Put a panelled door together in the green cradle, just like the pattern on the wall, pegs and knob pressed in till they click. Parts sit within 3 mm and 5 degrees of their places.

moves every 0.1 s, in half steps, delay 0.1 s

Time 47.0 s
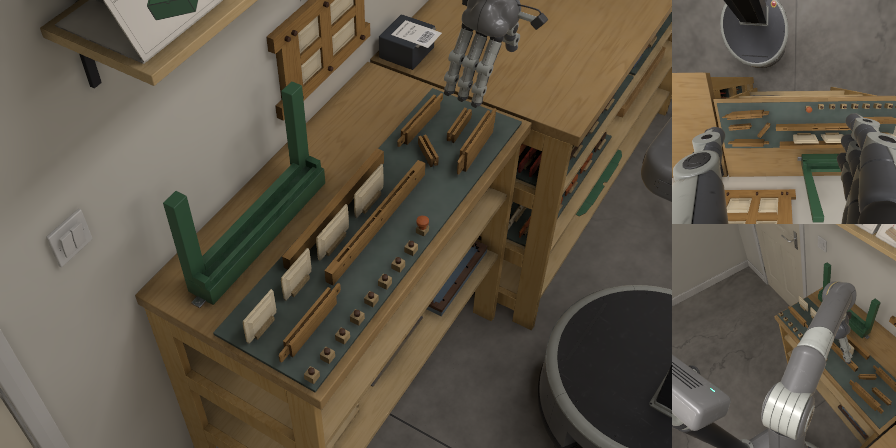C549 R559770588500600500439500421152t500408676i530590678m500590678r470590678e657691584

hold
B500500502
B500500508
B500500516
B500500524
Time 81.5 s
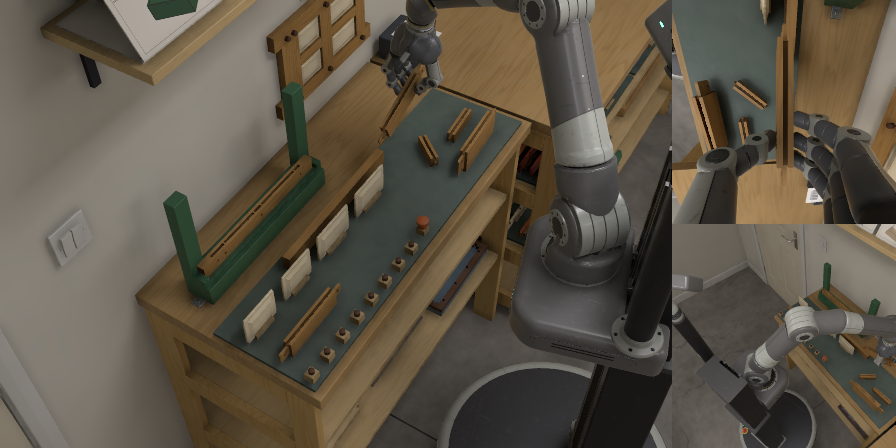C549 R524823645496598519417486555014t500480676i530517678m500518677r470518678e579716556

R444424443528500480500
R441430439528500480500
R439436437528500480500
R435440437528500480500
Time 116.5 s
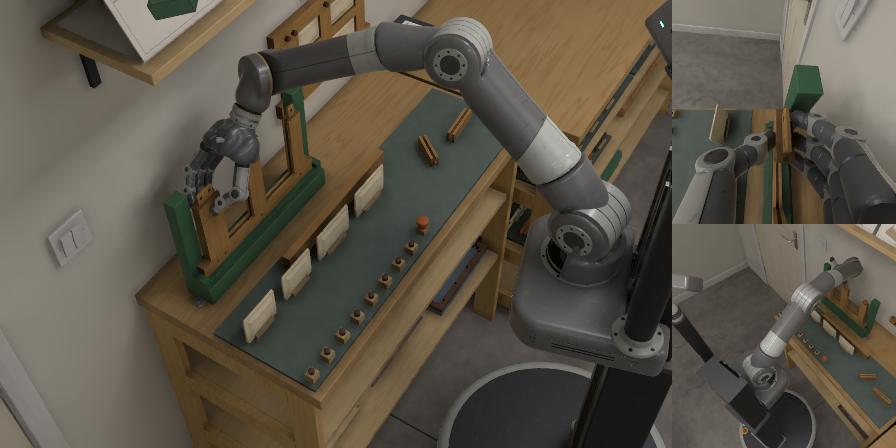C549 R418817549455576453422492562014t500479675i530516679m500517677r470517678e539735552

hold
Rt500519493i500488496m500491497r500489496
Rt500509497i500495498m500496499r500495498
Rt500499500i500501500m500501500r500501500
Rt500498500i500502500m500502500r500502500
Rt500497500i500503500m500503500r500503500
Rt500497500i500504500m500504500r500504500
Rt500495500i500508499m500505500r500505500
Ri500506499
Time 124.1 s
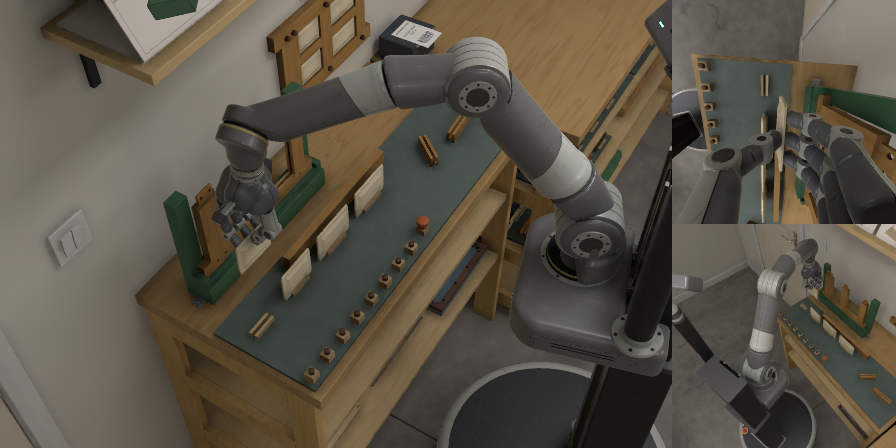C549 R440813530491599505417490555000t500486675i530510678m500509678r470509678e543721521

R492428578
R488434579
R484442577
R476454570
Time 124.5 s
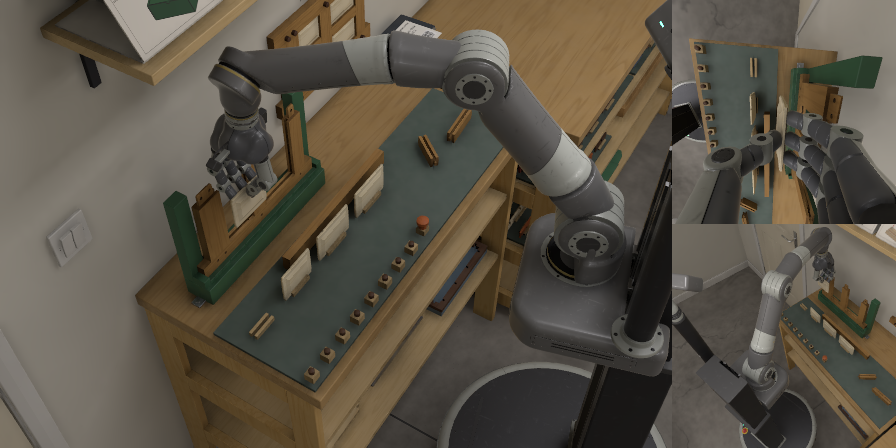C549 R438797547491599505417490555000t500486675i530510678m500509678r470509678e541723527

R469466562
R464482547
R465494535
R472500522
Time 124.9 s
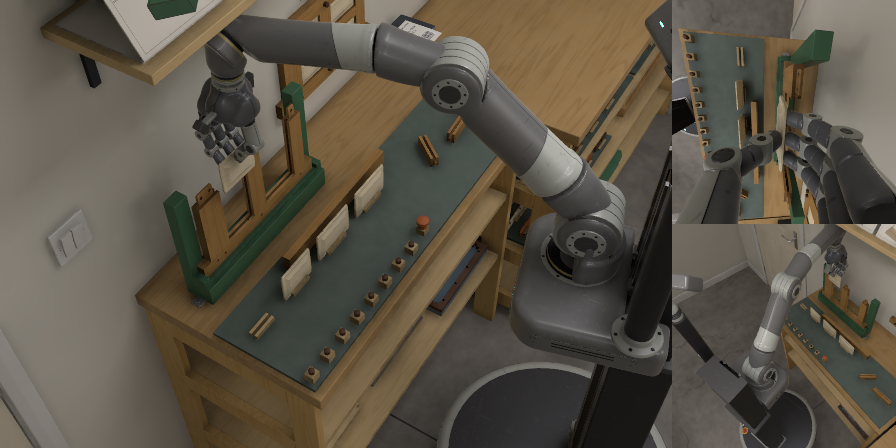C549 R431791559492600505417490555000t500486675i530510678m500509678r470509678e531732532

R481504515
R489504507
R494502504
hold
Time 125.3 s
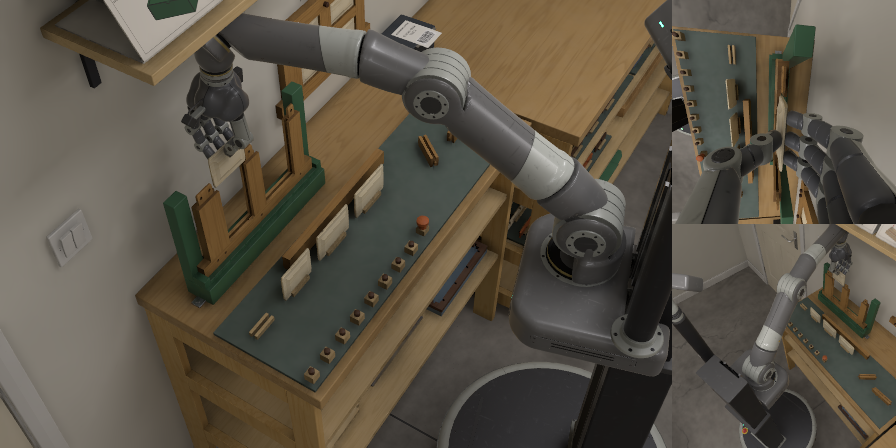C549 R428792562492600505417490555000t500486675i530510678m500509678r470509678e528737533

hold
hold
R500500502
R498504502
R498508502500498500500
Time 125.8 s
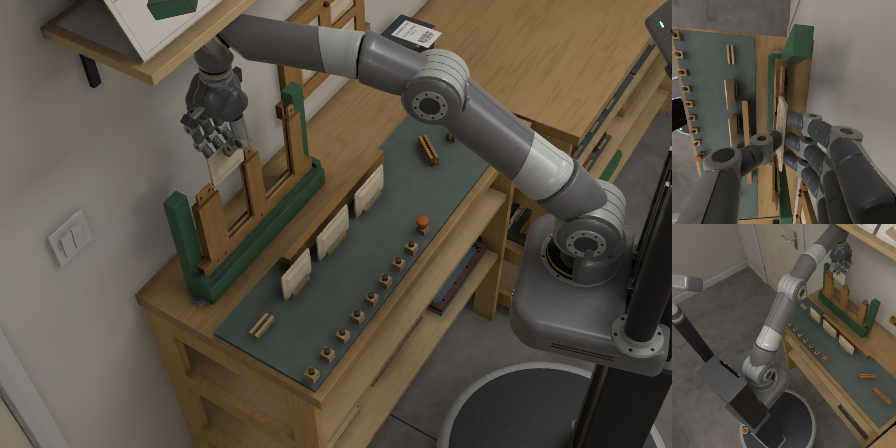C549 R427792562492600505417490555000t500486675i530510678m500509678r470509678e527737533

R498510502
R500510502
R500510500
R500510500
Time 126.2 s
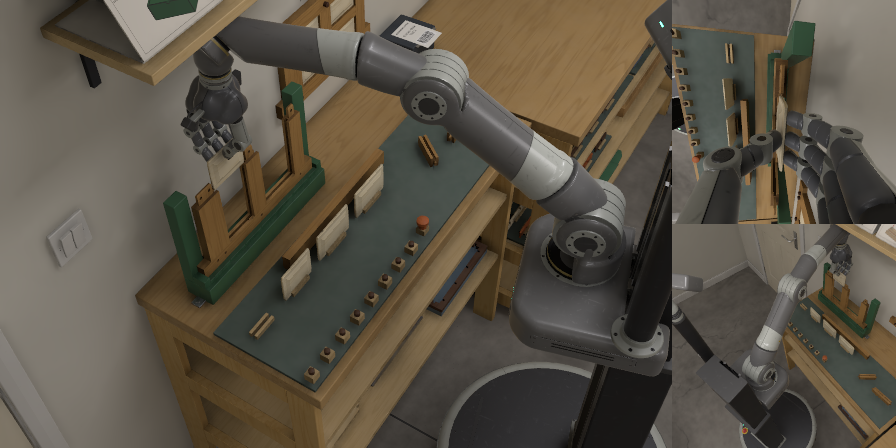C549 R427794563492600505417490555000t500486675i530510678m500509678r470509678e527737533

R500510500
R500510500
R502508500
hold
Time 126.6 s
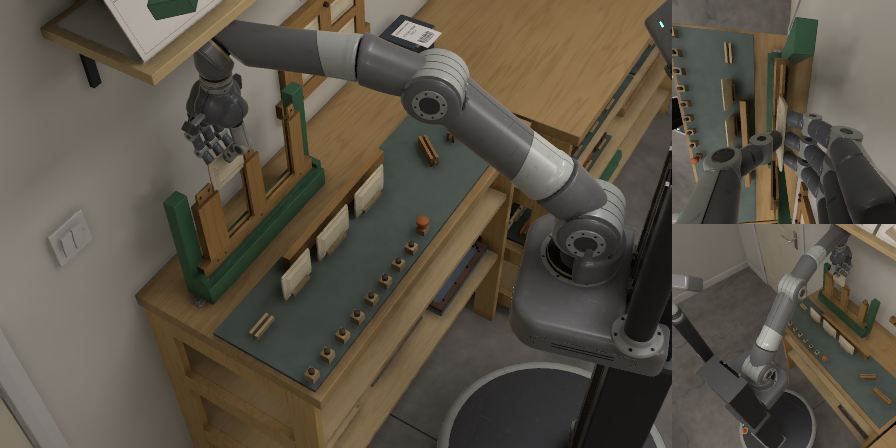C549 R427797563492600505417490555000t500486675i530510678m500509678r470509678e528737533

R500502500
hold
hold
hold
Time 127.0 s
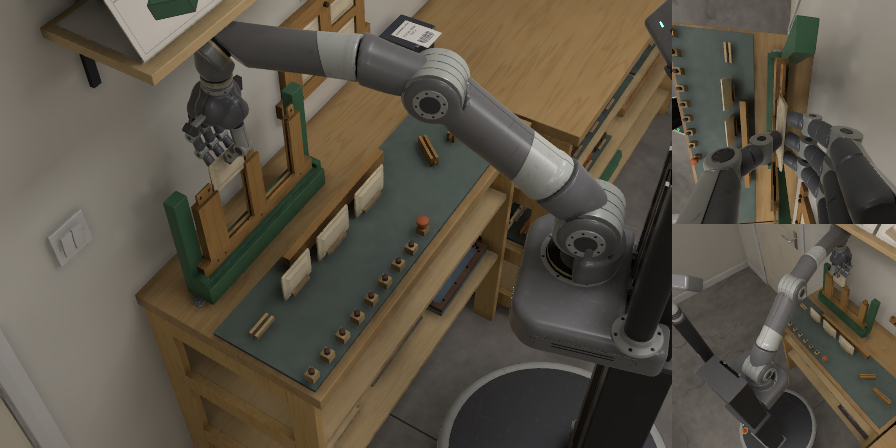C549 R427797563492600505417490555000t500486675i530510678m500509678r470509678e528737533

R500510500
R500522500
R500540500
R500552500
R500560500
